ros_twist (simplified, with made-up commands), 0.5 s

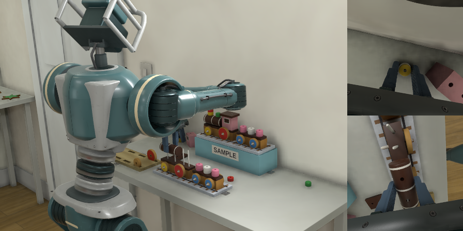R 360 46 105, -2 0 -100, -99 10 2, 37. L 646 255 15, 22 -2 -98, -10 -99 0, 26. Base. Camera -914 -1175 762, 70 66 -29, 67 -74 -6

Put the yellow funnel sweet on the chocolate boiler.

right_twist: {linear: {x: 0.001, y: 0.000, z: -0.048}, angular: {x: 0.00, y: 0.00, z: 0.00}}
right_gripper: {position: 0.034}
left_twist: {linear: {x: 0.000, y: 0.000, z: 0.000}, angular: {x: 0.00, y: 0.00, z: 0.00}}
left_gripper: {position: 0.020}
cmd_vel: {linear: {x: 0.000, y: 0.000}, angular: {z: 0.000}}
